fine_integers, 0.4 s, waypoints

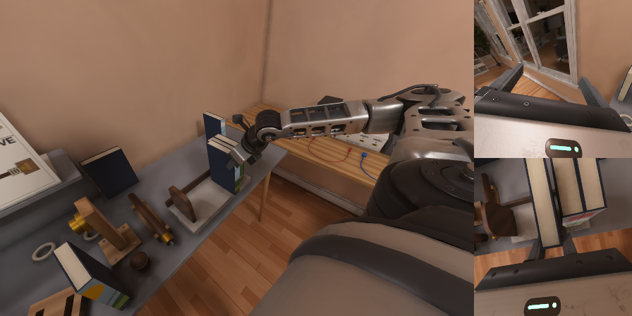R 431 -318 980, 51 11 -85, 18 -98 -1, 28. L 175 622 1144, 55 83 -7, 74 -52 -43, 110. Base. Head -40 40. Camera 105 -55 1355, 58 -50 -64, -65 -76 0
43076,-31798,98024,-29547,-2712,-8315,2786,17463,62170,114377,-17437,-4853,-12734,11000,0,0,0,-7053,7001

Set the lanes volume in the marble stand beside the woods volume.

43128,-31973,97705,-29509,-2709,-8482,0,17429,62198,114360,-17436,-4860,-12737,11000,9,5,1,-7052,7001
